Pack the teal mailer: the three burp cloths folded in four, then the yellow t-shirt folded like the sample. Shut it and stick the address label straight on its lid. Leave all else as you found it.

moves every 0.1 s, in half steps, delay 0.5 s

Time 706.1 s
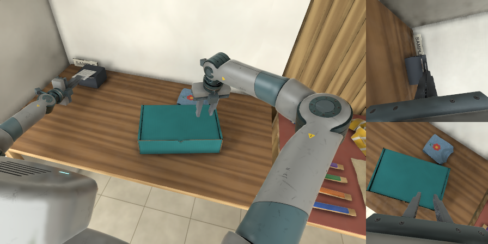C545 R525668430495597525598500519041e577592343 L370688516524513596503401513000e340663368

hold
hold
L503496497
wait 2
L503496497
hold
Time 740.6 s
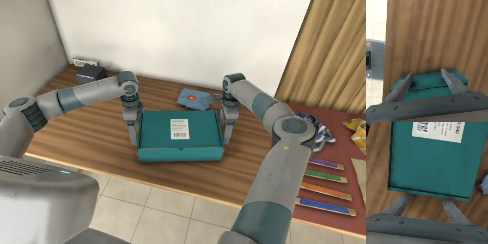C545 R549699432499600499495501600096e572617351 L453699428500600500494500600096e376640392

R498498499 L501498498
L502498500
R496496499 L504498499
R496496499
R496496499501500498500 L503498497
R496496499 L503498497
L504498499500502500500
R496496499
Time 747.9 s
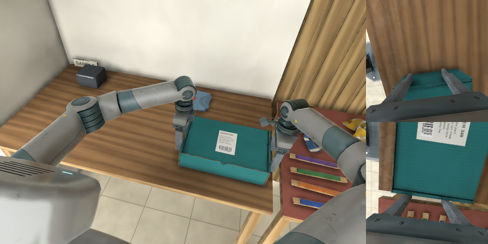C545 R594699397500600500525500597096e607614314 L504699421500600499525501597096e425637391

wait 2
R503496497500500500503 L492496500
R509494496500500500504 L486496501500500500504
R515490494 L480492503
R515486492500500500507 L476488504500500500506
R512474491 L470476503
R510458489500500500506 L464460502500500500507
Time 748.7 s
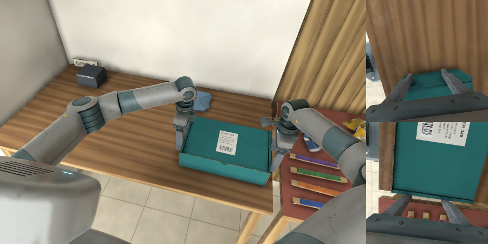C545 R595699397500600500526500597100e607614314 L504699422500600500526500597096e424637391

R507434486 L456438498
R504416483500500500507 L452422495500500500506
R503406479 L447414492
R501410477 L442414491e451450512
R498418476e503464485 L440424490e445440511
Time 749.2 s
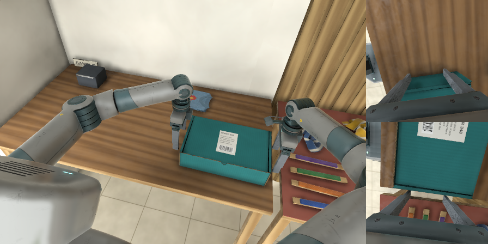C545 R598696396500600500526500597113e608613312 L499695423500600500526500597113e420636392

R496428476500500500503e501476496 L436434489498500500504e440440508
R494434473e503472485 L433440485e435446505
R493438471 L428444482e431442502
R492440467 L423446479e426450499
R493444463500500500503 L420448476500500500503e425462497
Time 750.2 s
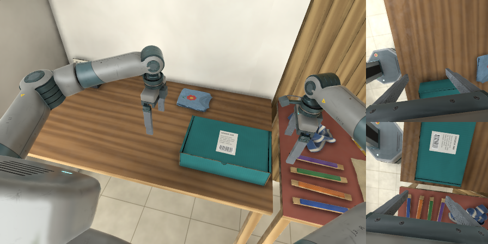C545 R598666386500600500526500597126e611601302 L474668418500600500526500597126e393615395

hold
hold
hold
hold
hold
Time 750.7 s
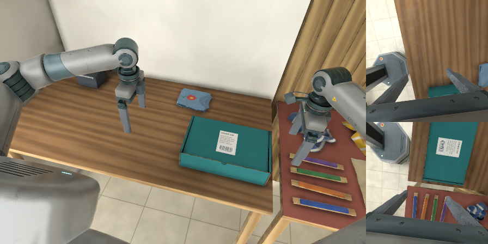C545 R596657378500600500526500597126e613598295 L456660412500600501526499597126e374608392

hold
hold
R496496499 L496498499
R496496499 L494500499
hold
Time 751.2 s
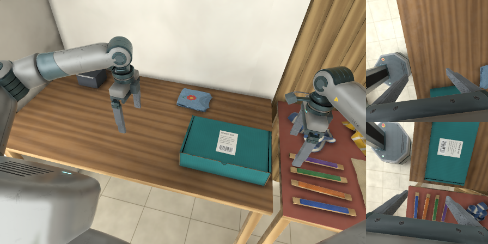C545 R596657378500600500526500597126e614598294 L455659411500600500526500597126e373608392

L495498497
hold
hold
hold
hold
hold
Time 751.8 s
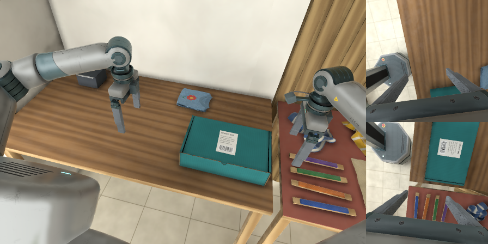C545 R596656378500600500526500597126e613598294 L454659411500600500526500597126e373608392

hold
hold
hold
hold
hold
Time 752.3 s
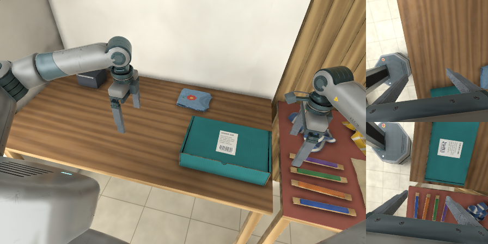C545 R596656378500600500526500597126e613598294 L454659411500600500526500597126e373608392

hold
hold
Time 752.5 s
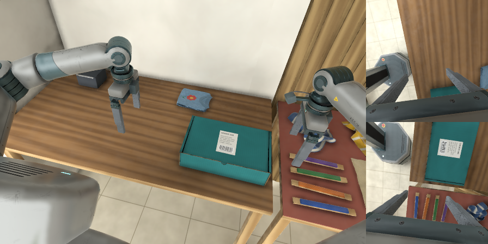C545 R596656378500600500526500597126e613598294 L454659411500600500526500597126e373608392

hold
hold
hold
hold
hold
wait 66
done
